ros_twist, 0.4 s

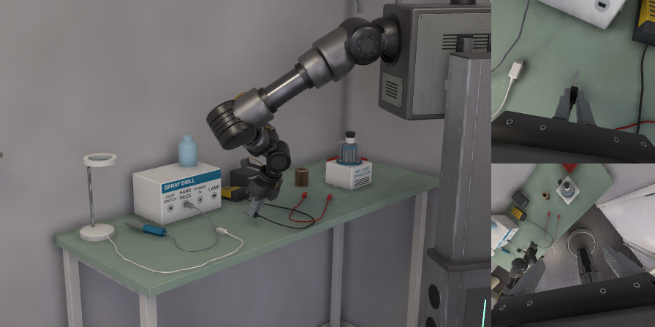R 455 50 630, 0 0 -100, 0 -100 0, 110. L 371 457 39, 32 27 -91, 64 -77 0, 13. Camera -1563 910 758, 94 -21 -27, -22 -98 0

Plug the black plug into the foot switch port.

right_twist: {linear: {x: 0.000, y: 0.000, z: 0.000}, angular: {x: 0.00, y: 0.00, z: 0.00}}
right_gripper: {position: 0.110}
left_twist: {linear: {x: -0.023, y: 0.166, z: 0.076}, angular: {x: 0.00, y: 0.00, z: -0.13}}
left_gripper: {position: 0.000}
